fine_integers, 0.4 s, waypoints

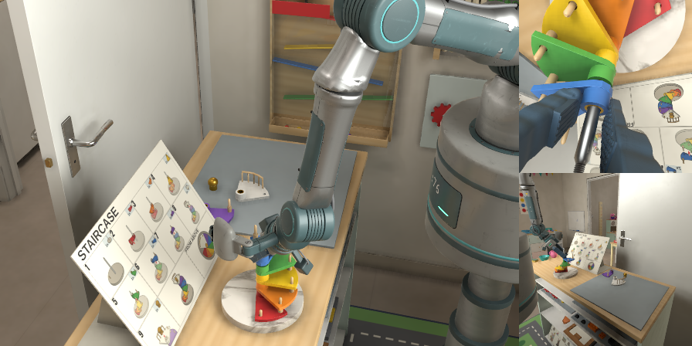R 565 26 146, 28 -59 -76, 91 42 2, 25. Base. Camera 711 1055 1044, -12 -82 -56, -99 15 -1
56484,2649,14641,13546,20953,-4817,2496,0,0,0

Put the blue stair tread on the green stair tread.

56432,2744,14294,13008,21175,-4475,42,6,-18,2
